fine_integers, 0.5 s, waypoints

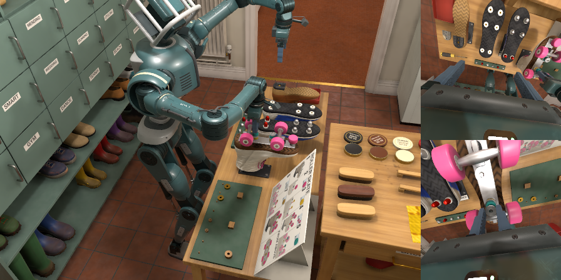R 415 -69 244, 0 0 -100, -1 -100 0, 24. L 472 222 435, 0 0 -100, 0 -100 0, 110. Base. Camera 624 -1265 1257, -24 71 -66, 96 27 -7
41494,-6878,24406,-31388,224,45,2359,47247,22240,43459,-31415,5,-4,11000,0,0,0

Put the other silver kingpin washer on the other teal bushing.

41486,-6870,23230,-31412,217,26,0,47247,22255,43455,-31416,3,-3,11000,-28,-4,-1
